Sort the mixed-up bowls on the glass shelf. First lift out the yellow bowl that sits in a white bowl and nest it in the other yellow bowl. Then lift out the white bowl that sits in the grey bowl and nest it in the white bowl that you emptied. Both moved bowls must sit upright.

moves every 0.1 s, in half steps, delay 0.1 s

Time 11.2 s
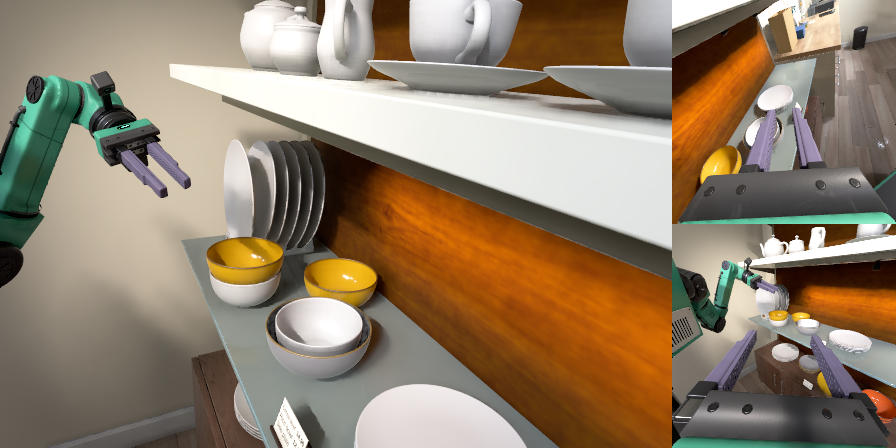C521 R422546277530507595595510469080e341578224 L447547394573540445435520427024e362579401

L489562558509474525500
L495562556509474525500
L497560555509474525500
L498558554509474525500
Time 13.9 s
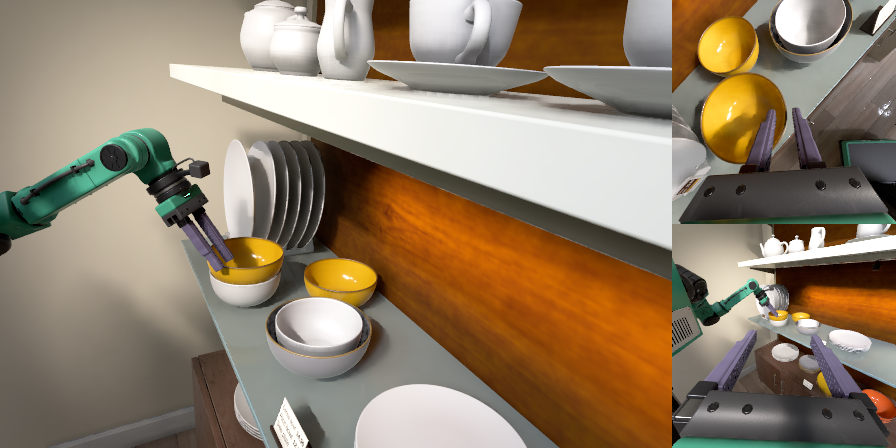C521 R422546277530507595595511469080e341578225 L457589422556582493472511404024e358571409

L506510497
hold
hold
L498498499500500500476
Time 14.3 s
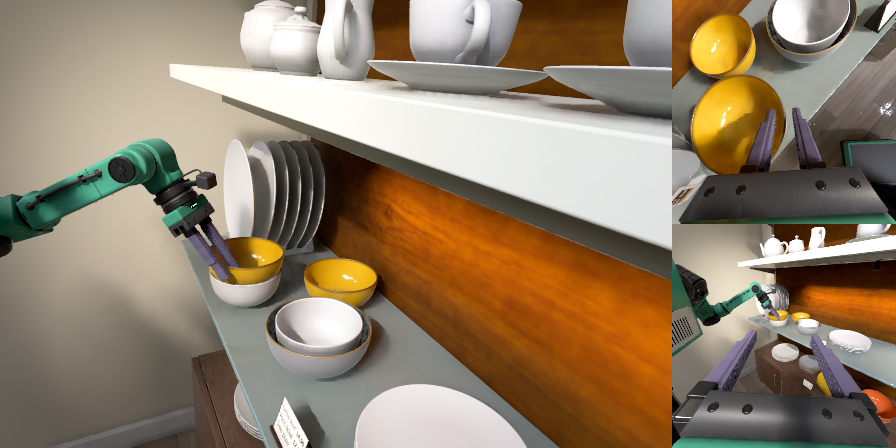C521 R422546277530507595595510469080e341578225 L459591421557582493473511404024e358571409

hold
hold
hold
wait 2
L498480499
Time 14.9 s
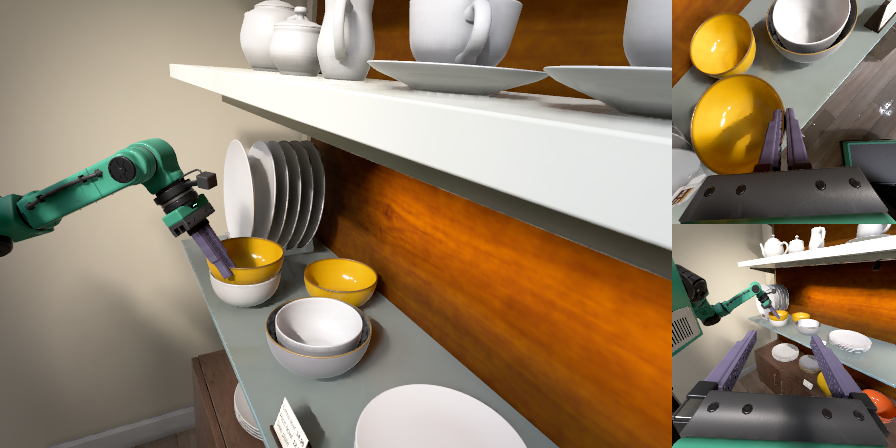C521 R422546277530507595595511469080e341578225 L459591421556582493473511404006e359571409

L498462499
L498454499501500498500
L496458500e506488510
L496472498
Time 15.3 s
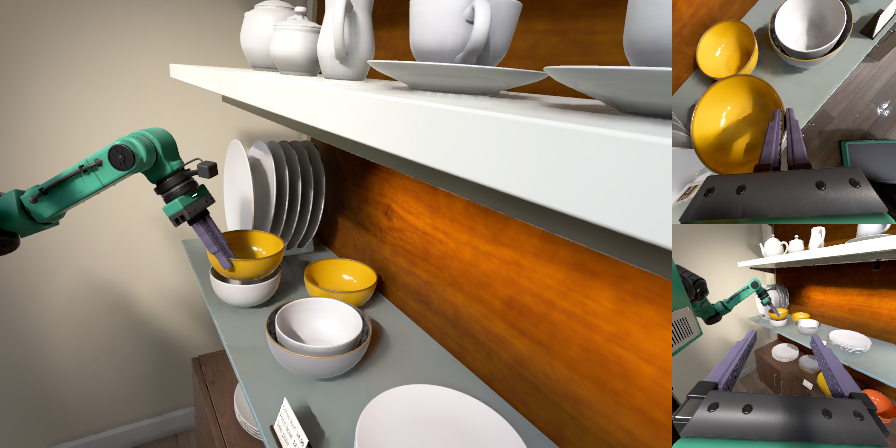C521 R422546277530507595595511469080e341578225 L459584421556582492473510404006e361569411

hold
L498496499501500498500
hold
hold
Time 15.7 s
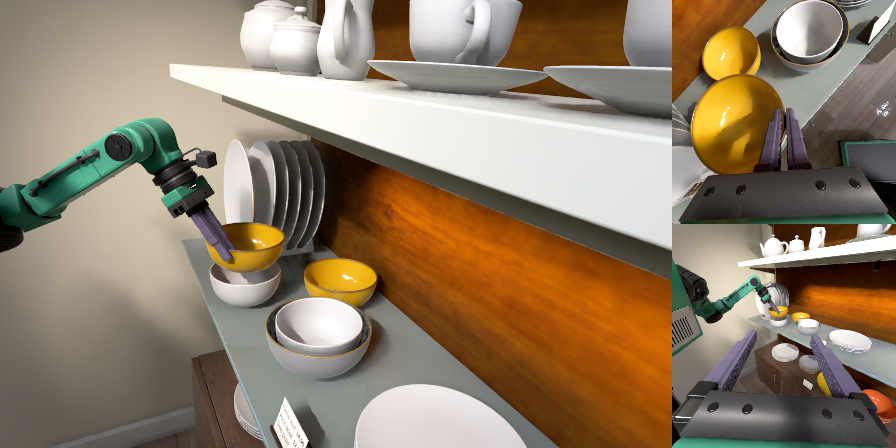C521 R422546277530507595595511469080e341578225 L459583421556582492473510404006e361569411

hold
L494496499503500499500
hold
hold
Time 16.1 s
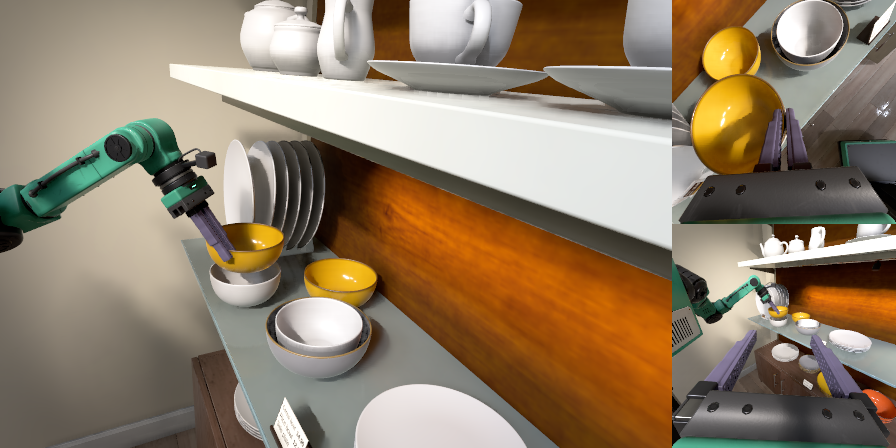C521 R422546277530507595595511469080e341578225 L459583421556582493473510404006e361569411

L496494498
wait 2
L514494499503498499500
L534494500503496499500
L555492503501494498500
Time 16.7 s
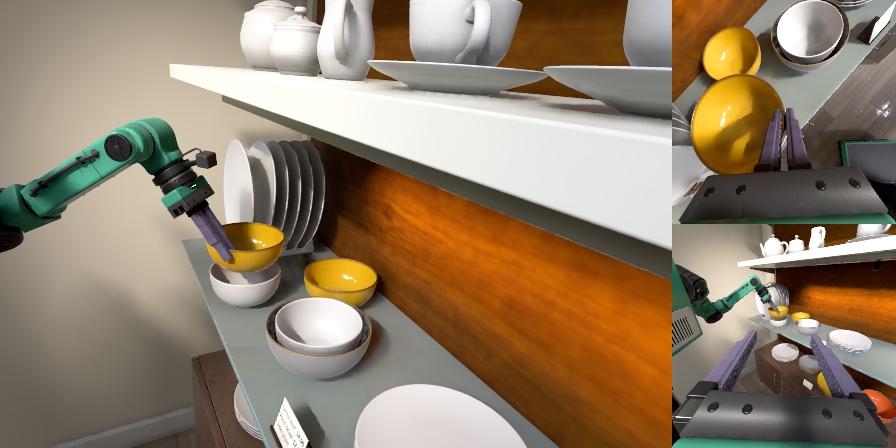C521 R422546277530507595595510469080e341578225 L460582421556582493473510404006e362568412

L572492502501492498500e568494500
L583492502502490496500e592508481
L589492503502488496500e597506472
L592492502502488496500e595494471
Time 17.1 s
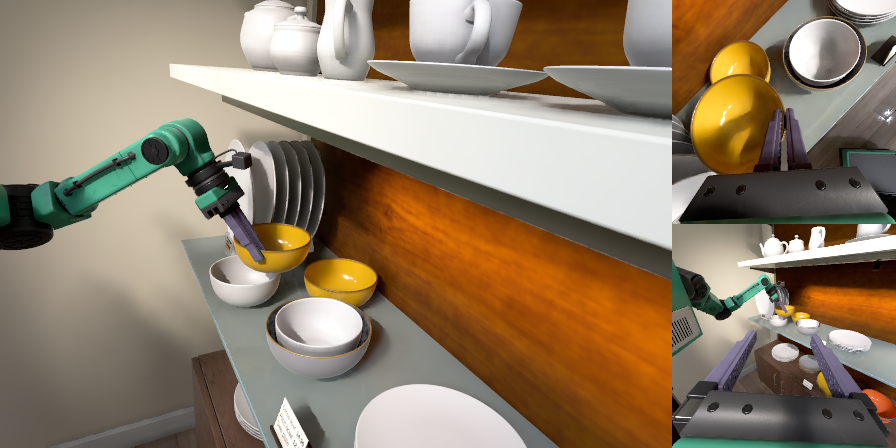C521 R422546277530507595595511469080e341578225 L478582422556582496479510403006e381566410

L592492502502490496500e590484471
L590496501504490497500e585476468
L587504503504488497500e580474461
L573520503e568486453
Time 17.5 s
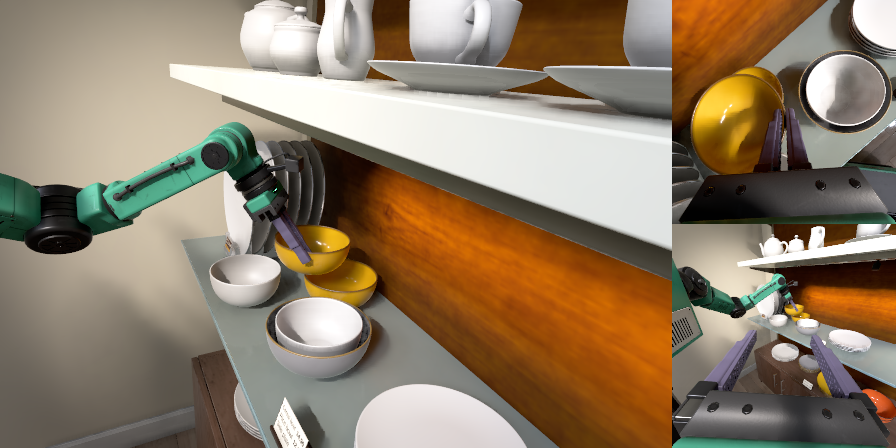C521 R422546277530507595594510469080e341578224 L498583423556583501487510401006e400561404

L556536498502496496500e553498447
L531538496e533508456
L511532497e516514470
L499524497e507514479
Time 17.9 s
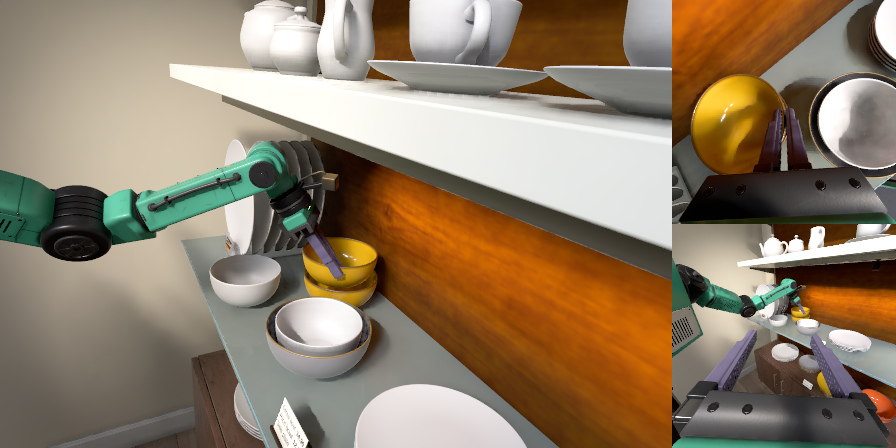C521 R422546277530507595594511469080e341578224 L509591424557582502490510401006e408562395

L495516497e504510484
L495508497
hold
hold
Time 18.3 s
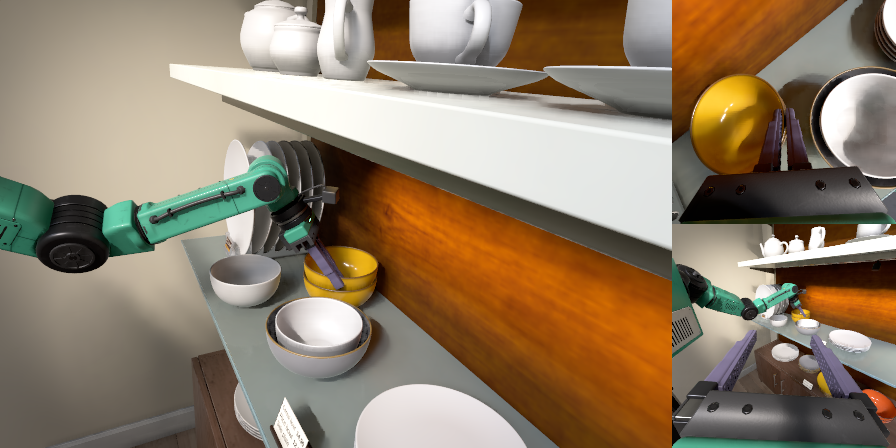C521 R422546277530507595595511469080e341578224 L509594423557582503490511401006e408563393

hold
L496498498500500500514
hold
hold
hold
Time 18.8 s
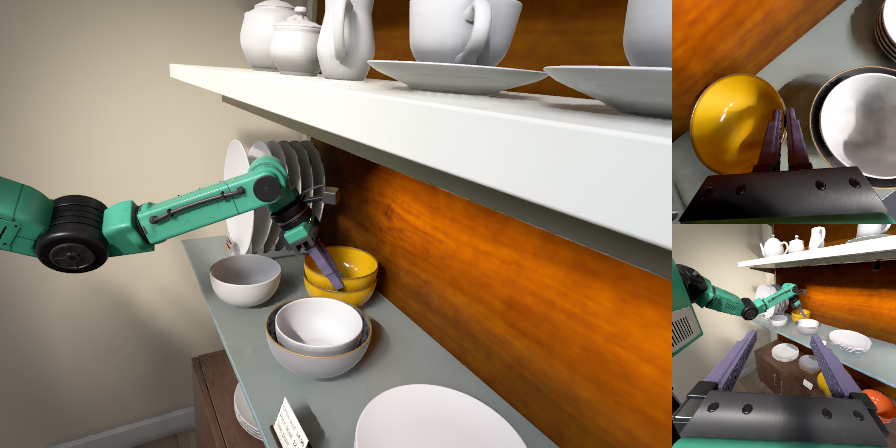C521 R422546277530507595595511469080e341578224 L509594423557582503489511401020e408563393

hold
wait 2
L488484498e498506495
L475466496e498514490
L461452488500506500500e498518483
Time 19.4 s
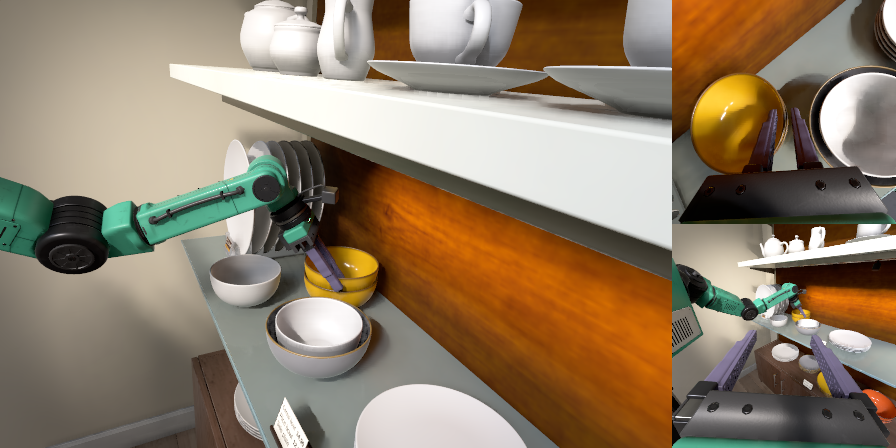C521 R422546277530507595595511469080e341578224 L507592423557582503490511401020e408565392

L451448476499512502493e494518486
L450458450501516503500
L451474426501520503500
L456490413500524504500
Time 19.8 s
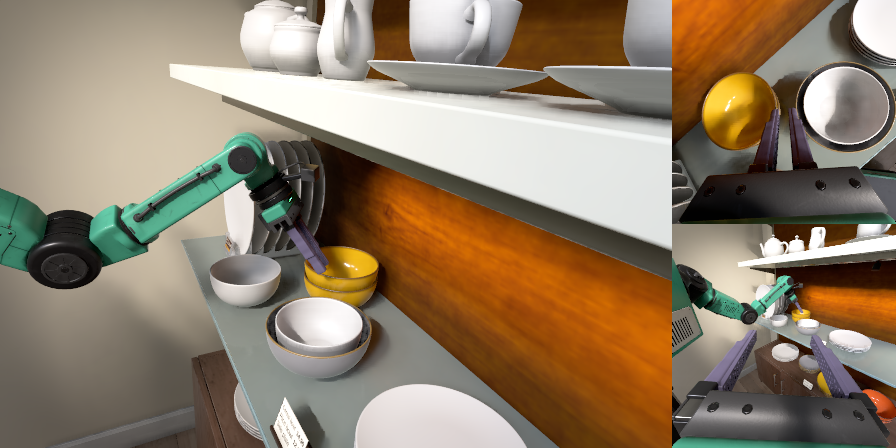C521 R421546277530507595595510469080e341578224 L498583415557582498481511403013e405571389

L461500408500524504500
L463504405500524504500
L464506406500524504500e485524478
L472512412498522504500e484520483
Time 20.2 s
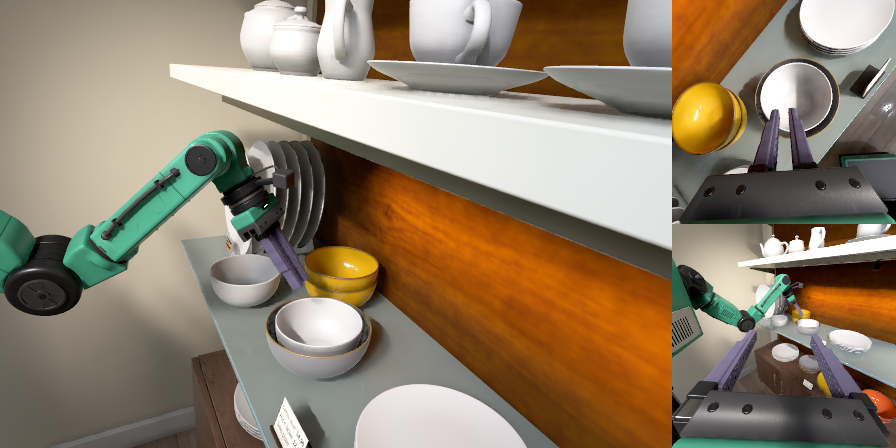C521 R422546277530507595595511469080e341578224 L491583398554583490466511407013e402577384

L480518423498520504500
L490522447498516504500
L499522468499512502500
L501512485
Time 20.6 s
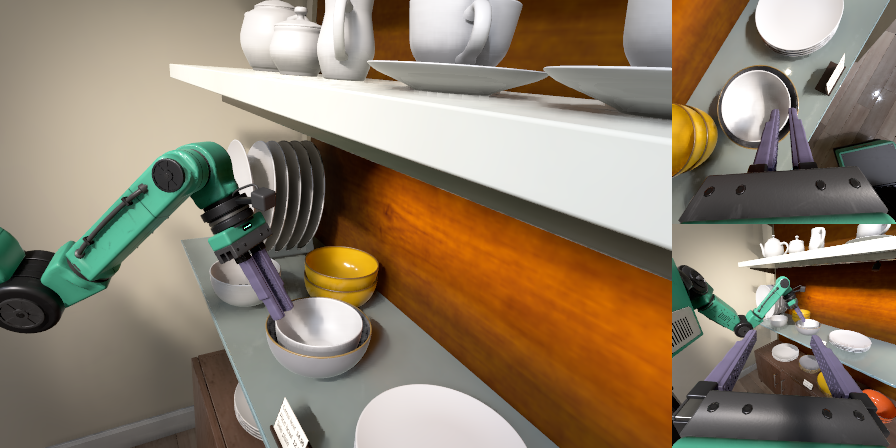C521 R421546277530507595595510469080e341578225 L487587383551584483453510412013e399581380

hold
L497498501
hold
hold
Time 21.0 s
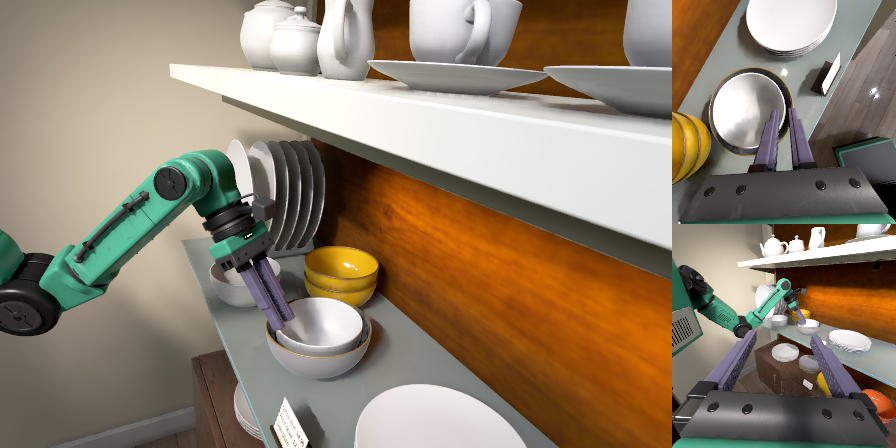C521 R422546277530507595595510469080e341578225 L487589381550585481451510413013e399581380

hold
L500498500
hold
L499498502
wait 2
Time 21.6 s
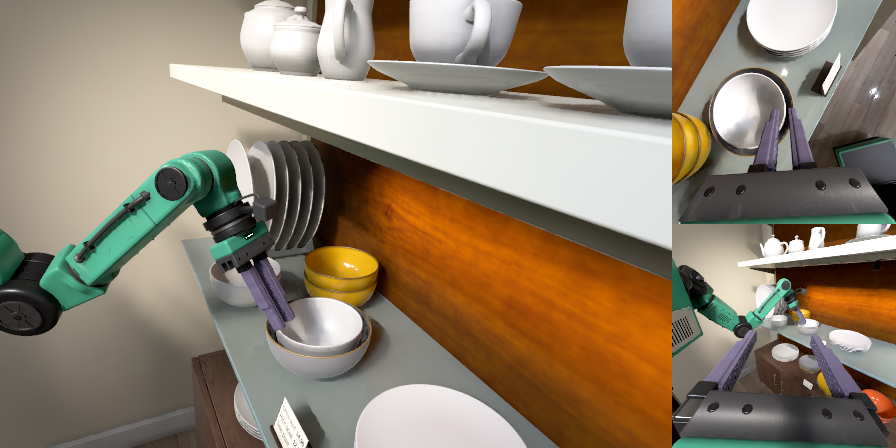C521 R422546277530507595595511469080e341578224 L488589381550585481451510413013e399581380

hold
L505512496
L510524494
L510524494
L508516498500500500500
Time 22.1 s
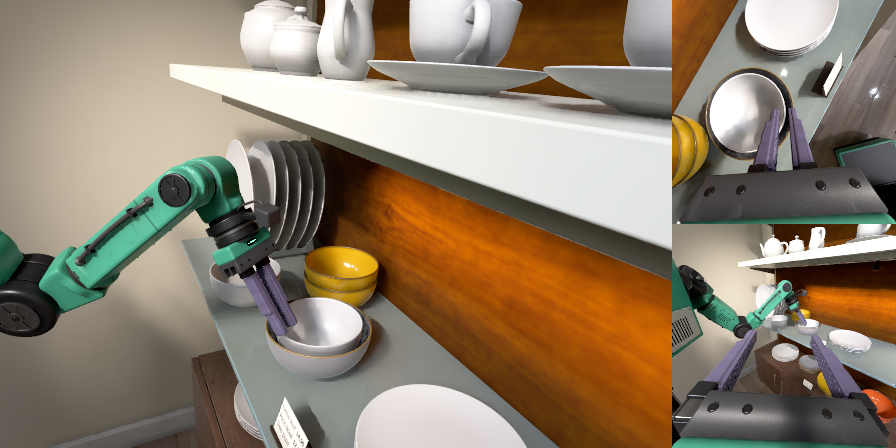C521 R422546277530507595595511469080e341578224 L490592380550585481451510413013e398581379

L508510506
L508504511500500500500
L507506508
L506510501
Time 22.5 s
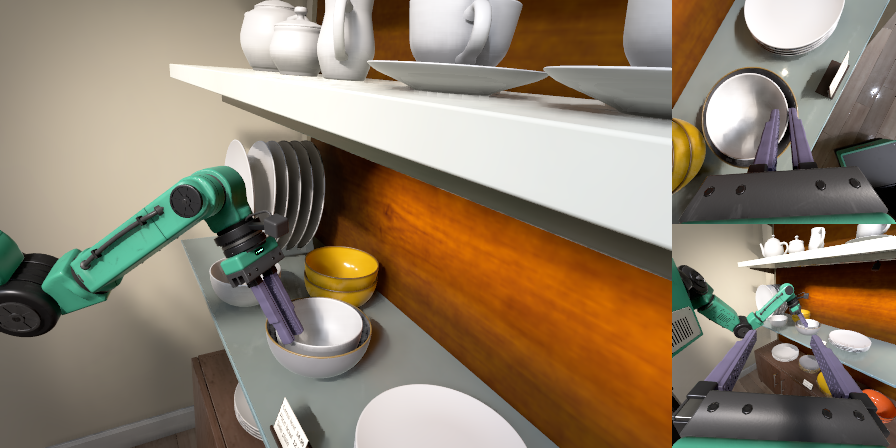C521 R422546277530507595595510469080e341578225 L492594381549585481451509413013e399581379

L508518493
L510522490500500500487
L505514491
hold
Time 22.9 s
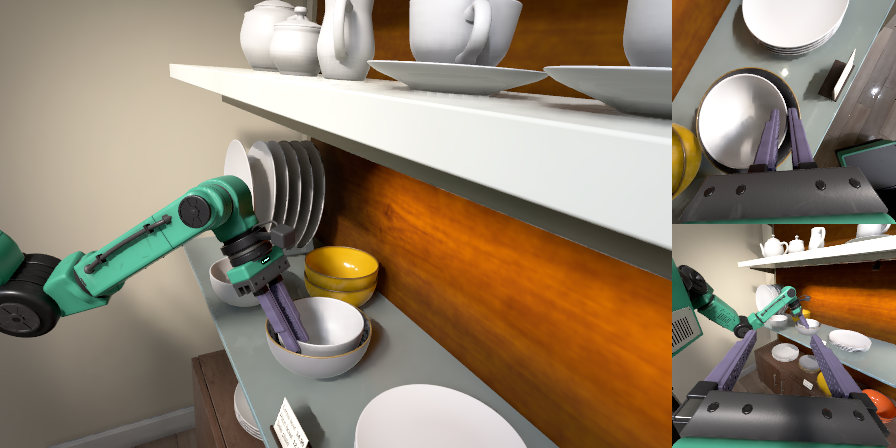C521 R422546277530507595595511469080e341578224 L494599380549585481451509413007e399581378

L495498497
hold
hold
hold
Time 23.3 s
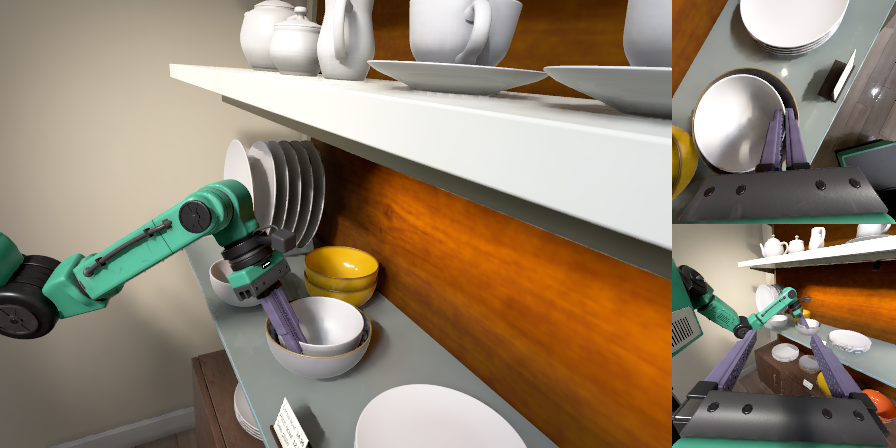C521 R422546277530507595595511469080e341578225 L494599379549585481451509413003e399581378

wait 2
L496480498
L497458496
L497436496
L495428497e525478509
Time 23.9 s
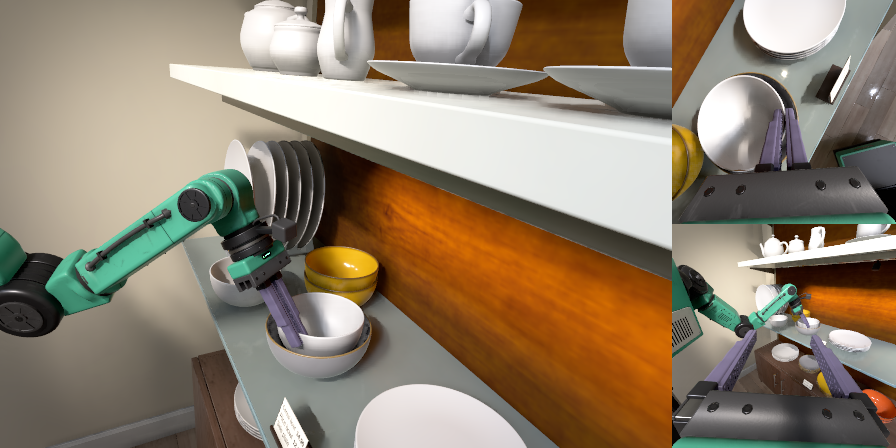C521 R422546277530507595595511469080e341578225 L494592379549585481451509413010e402579378

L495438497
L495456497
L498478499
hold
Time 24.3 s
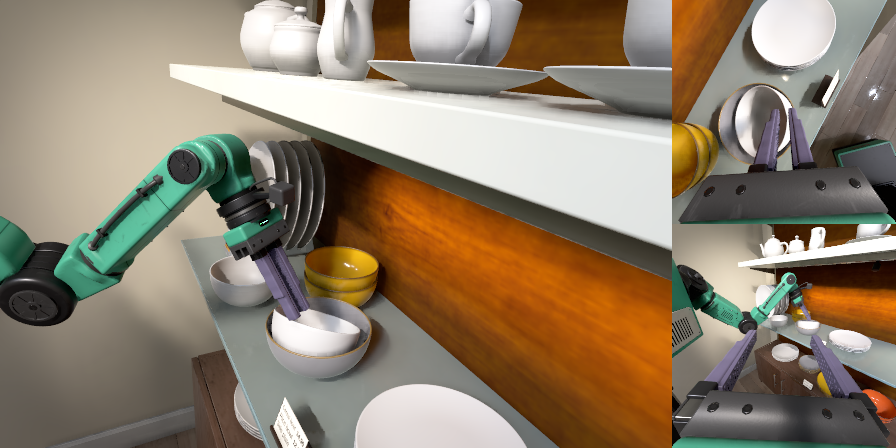C521 R421546277530507595595510469080e341578224 L493582378550585481451509413004e405576379

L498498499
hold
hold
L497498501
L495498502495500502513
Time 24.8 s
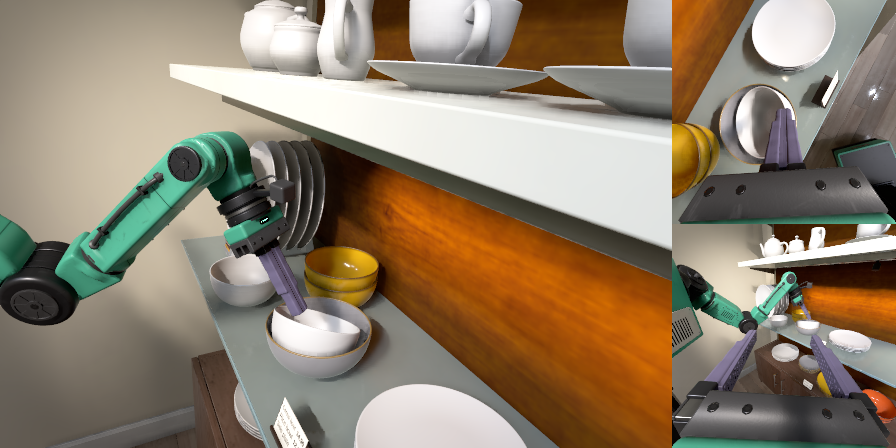C521 R422546277530507595595510469080e341578224 L493582378549585481451509413000e406576379

L491498504484500505500
L487498507476500507500
L485500510473500508500
L485498510473498508500
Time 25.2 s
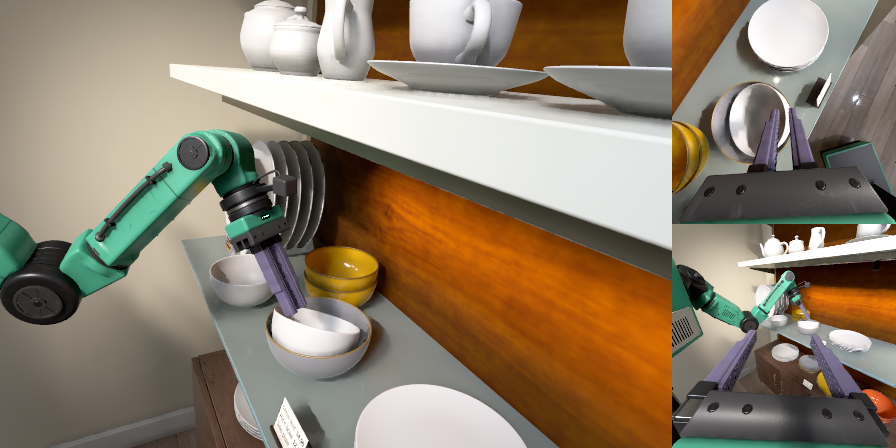C521 R422546277530507595595511469080e341578224 L492582379546583470451496413013e406575379

L486498509473498508500
L486498509473500508500
L486496509473500508500
L488496505481500506500
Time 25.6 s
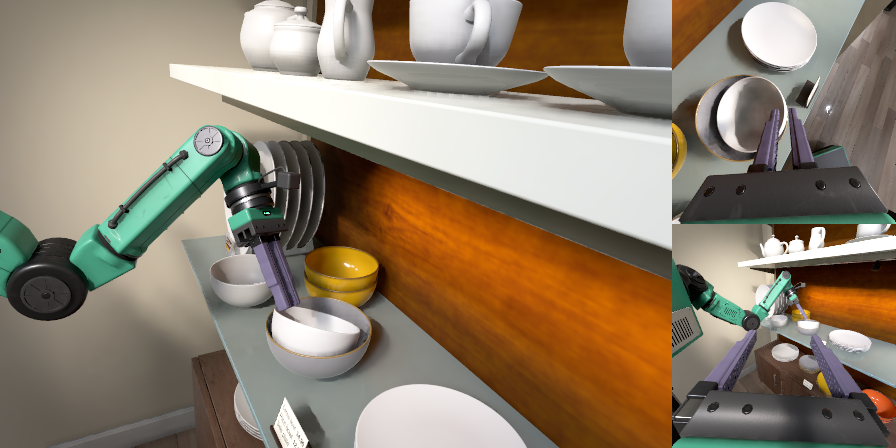C521 R422546277530507595595511469080e341578224 L489582381542578453452475416013e408574379

L494498503492500502500
hold
hold
hold
L502508492
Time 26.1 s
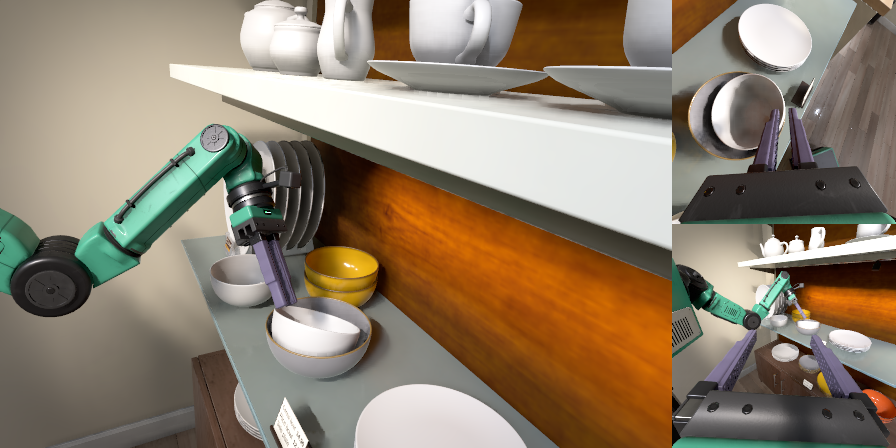C521 R422546277530507595595511469080e341578224 L488582382540576448453469418013e409573379

L509520484
L514530478
L515532476
L513528480
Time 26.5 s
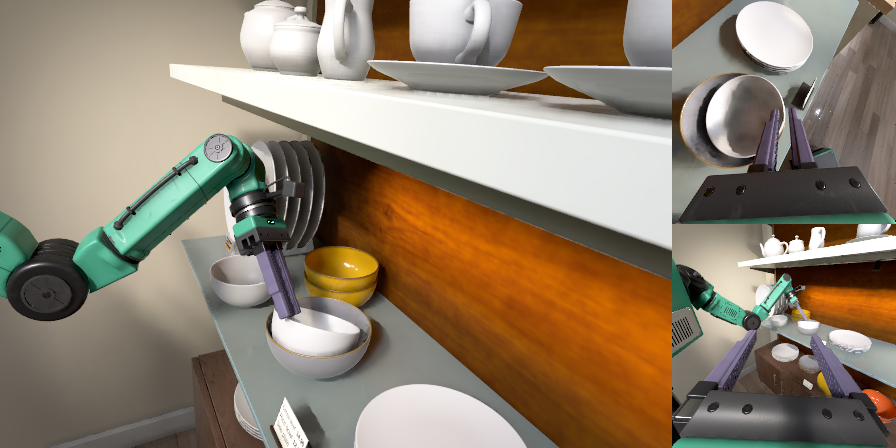C521 R422546277530507595595510469080e341578224 L491587378540576448453469418013e408574377

L509520484
L503510490
hold
hold
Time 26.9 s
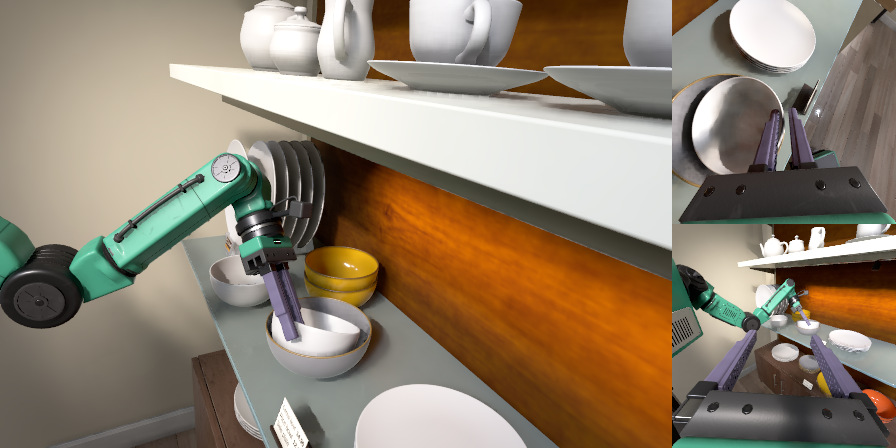C521 R422546277530507595595511469080e341578224 L493591376540576448453469418013e408575376

L497498501502500501487
L498498499
hold
hold
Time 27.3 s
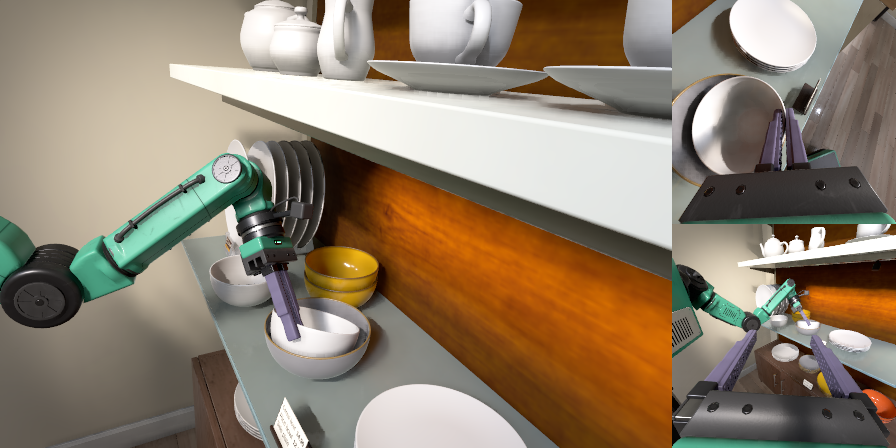C521 R422546277530507595595511469080e341578224 L493591375539577449453469417004e408575376

hold
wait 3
L496494500
hold
hold
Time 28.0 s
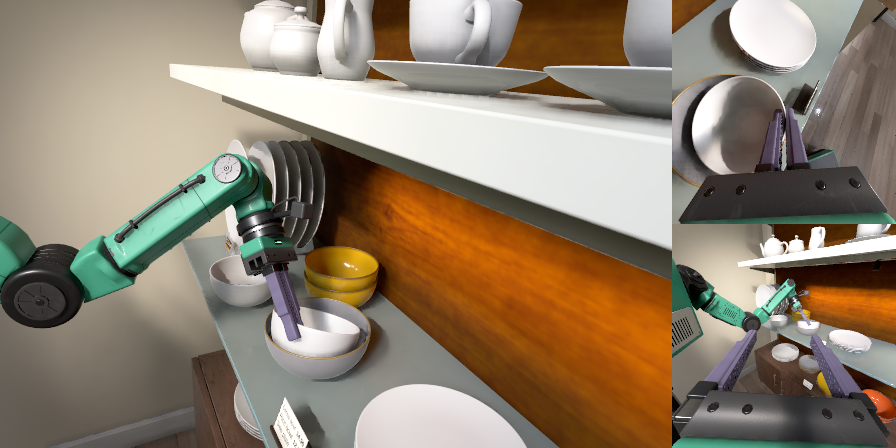C521 R422546277530507595595511469080e341578224 L493591375539576449453469417004e408575376

hold
L497488501511500492500
L497480501521500486500
L496478498524500485500
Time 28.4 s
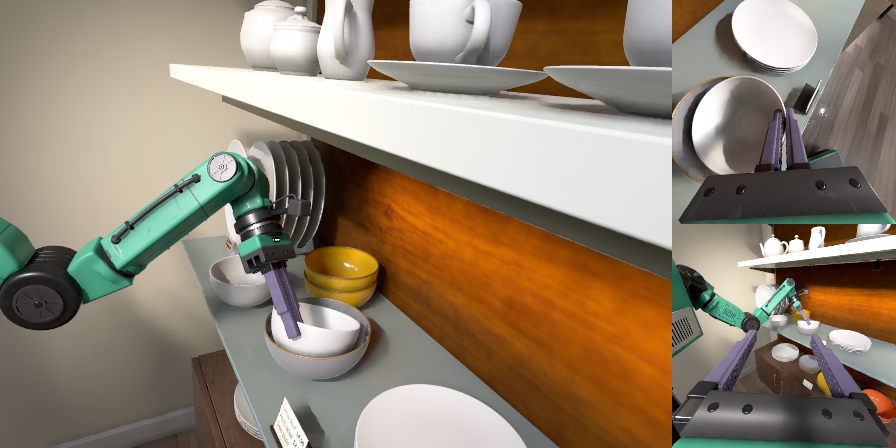C521 R422546277530507595595511469080e341578224 L493589376543578455452478415004e407576375

L496478498525500486500e486512506
L498476499525500486500
L497476501524500485500
L497478501524502485500
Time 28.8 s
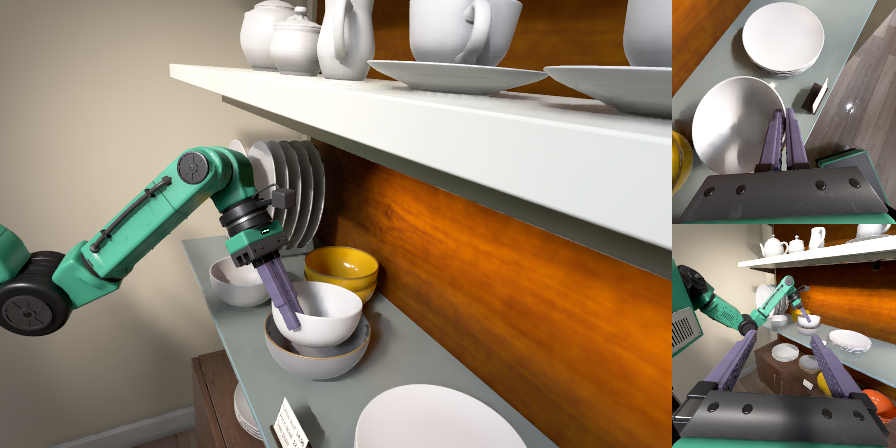C521 R422546277530507595595511469080e341578224 L493585376550581468451496413004e404578376

L497480501521502486500
L497486501514500491500
hold
hold
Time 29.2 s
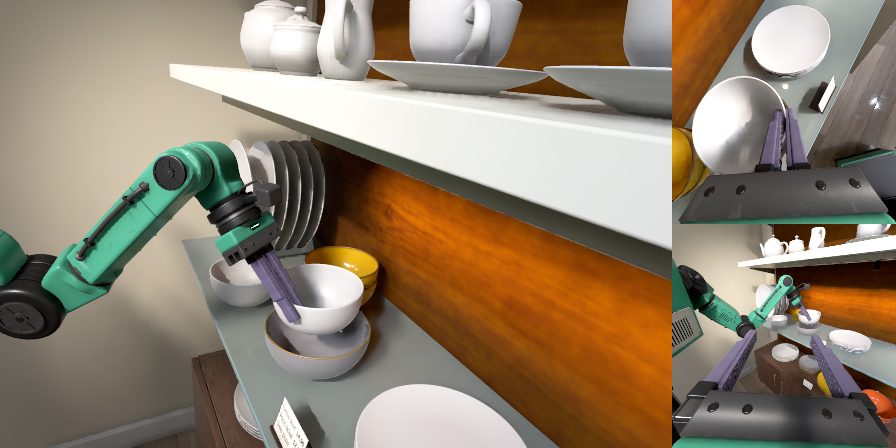C521 R422546277530507595595510469080e341578224 L493582376556580478451511413004e402580377

hold
L497496501501500498500
L491494509501498498500
L479492523501494498500
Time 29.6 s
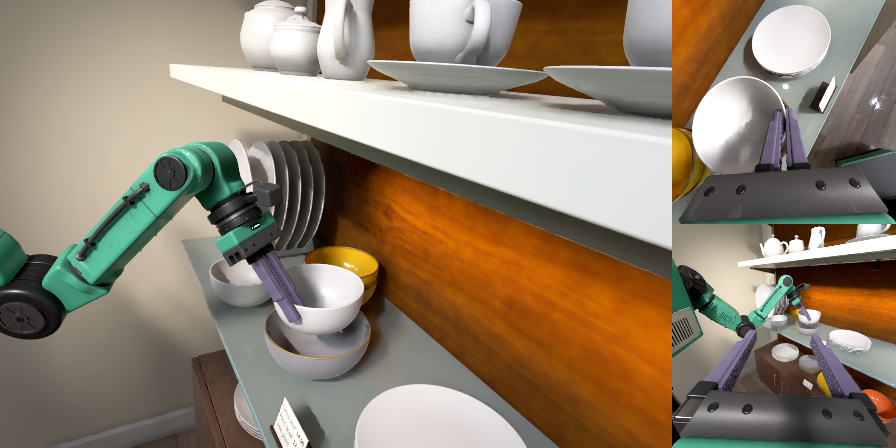C521 R422546277530507595595511469080e341578224 L492582377556580478452511413004e402580377

L467490541500490500500
L456490560498486499500
L449492575498484499500
L443494581500482500500
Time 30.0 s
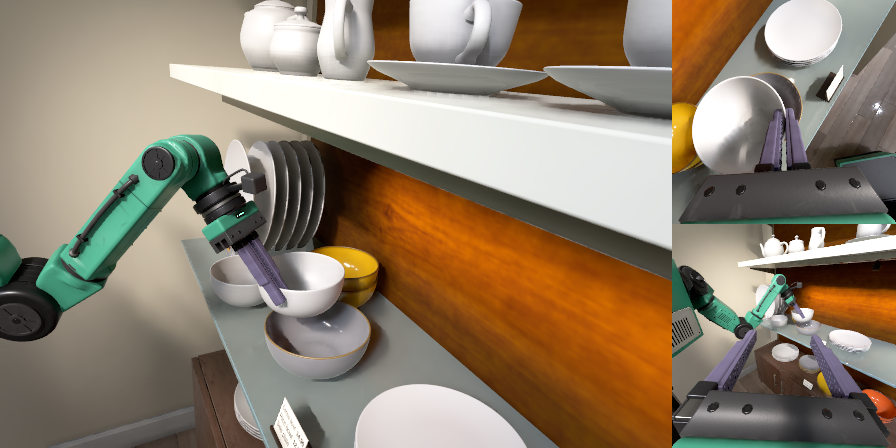C521 R422546277530507595595511469080e341578224 L484581389559579483460509409004e397583379

L439494583500482500500e472508519
L439494583498482499500e472508519
L441496584500480500500e477506517
L441500584500480500500e479506514
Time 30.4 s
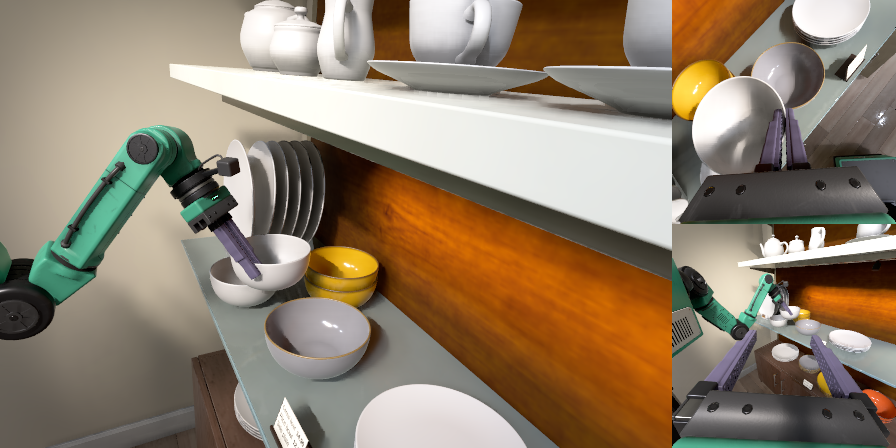C521 R422546277530507595595511469080e341578224 L471580407561579490474508404004e392584382

L444510579500484500500e476506510
L451526567500488500500e472510505
L465538549500492500500
L480540525
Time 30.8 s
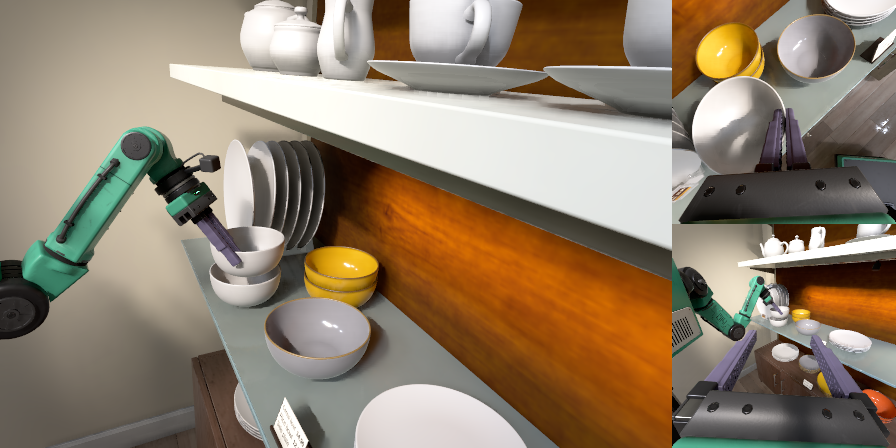C521 R422546277530507595595511469080e341578224 L462585420562578495482507402004e387586383

L491532509
L496524500
L496514500
L496504500
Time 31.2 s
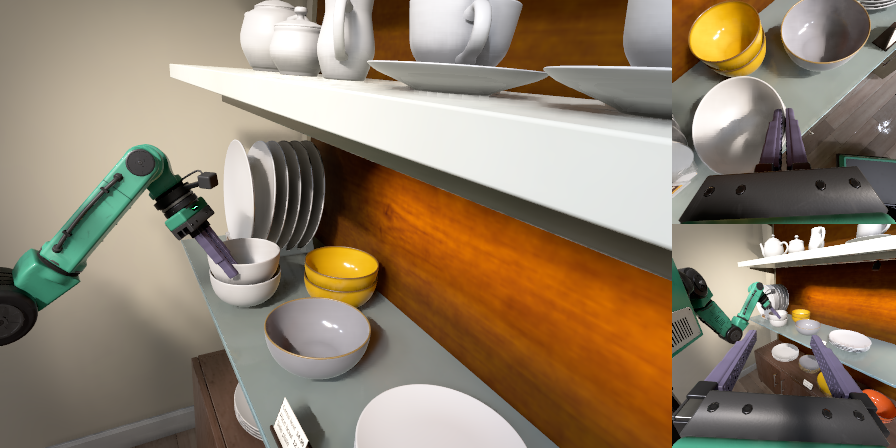C521 R422546277530507595595511469080e341578224 L461592422562579495483507402004e384588381

hold
hold
hold
L498496499503498499500
L498498499
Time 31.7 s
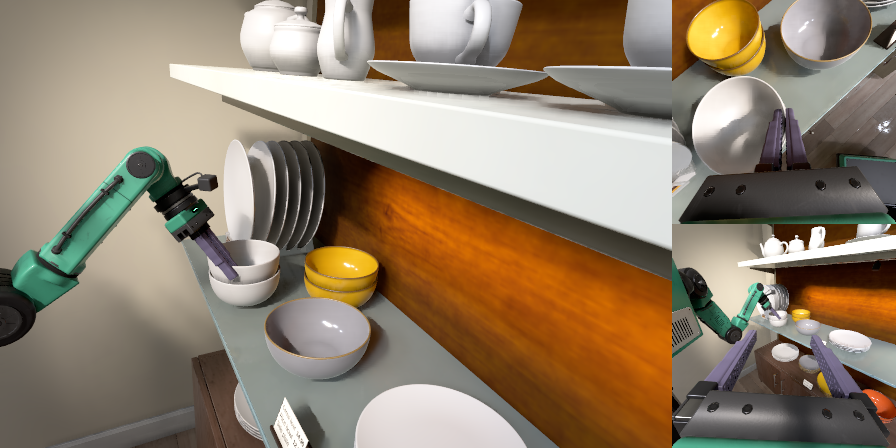C521 R422546277530507595595511469080e341578224 L461592422562579495483507402004e383588381

hold
hold
hold
L498498499500500500516
L496494500
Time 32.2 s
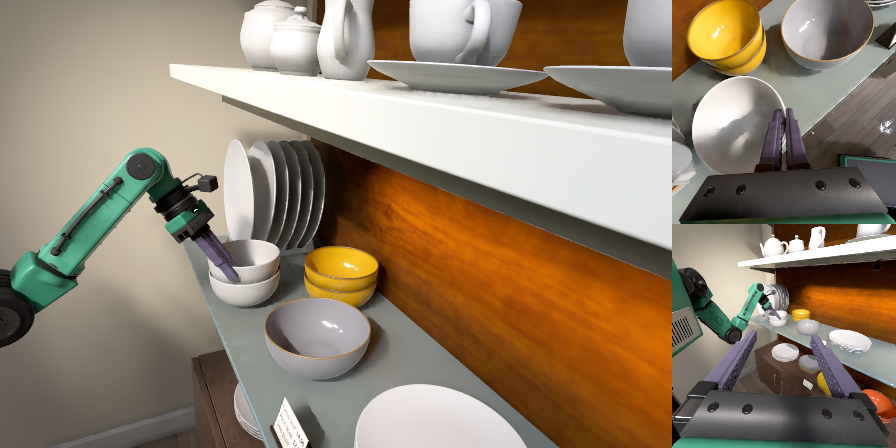C521 R422546277530507595595511469080e341578224 L461593422561579496484507402004e383588381

L484482500
L470466500
L454456496
L441452491500500500540e492500507
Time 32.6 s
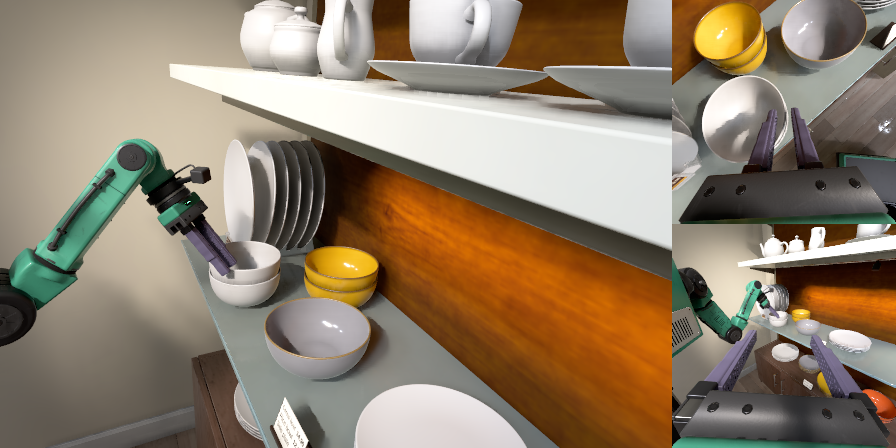C521 R422546277530507595595510469080e341578224 L455587422562579496484508402020e383588381

L431466481500500500540e463506510
L428482473500502500530e436512509
L442494473e439510504
L459500478e458506498
